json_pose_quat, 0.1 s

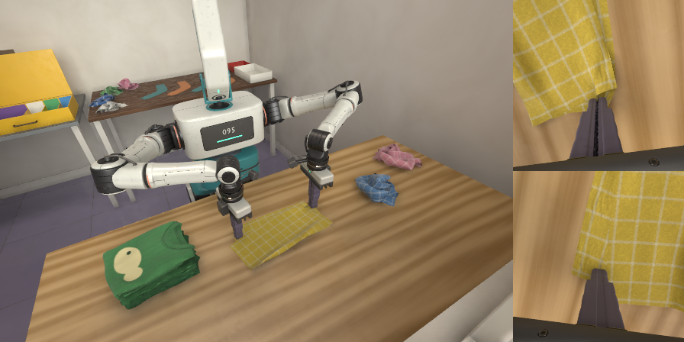R 433 -97 814, -1 0 -100, 99 16 -1, 0. L 428 195 814, 0 -1 -100, -100 7 0, 2. Base. Camera 960 -233 1450, -75 31 -59, 42 91 -6
{"right": {"position": [0.433, -0.097, 0.814], "rotation": [0.003, -0.650, -0.760, 0.002], "gripper": 0.000}, "left": {"position": [0.428, 0.195, 0.814], "rotation": [0.001, 0.682, -0.732, 0.004], "gripper": 0.002}, "base": [0.000, 0.000, 0.000]}

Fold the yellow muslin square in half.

{"right": {"position": [0.432, -0.097, 0.817], "rotation": [0.003, -0.655, -0.756, 0.002]}, "left": {"position": [0.428, 0.196, 0.812], "rotation": [0.001, 0.682, -0.732, 0.002], "gripper": 0.000}}
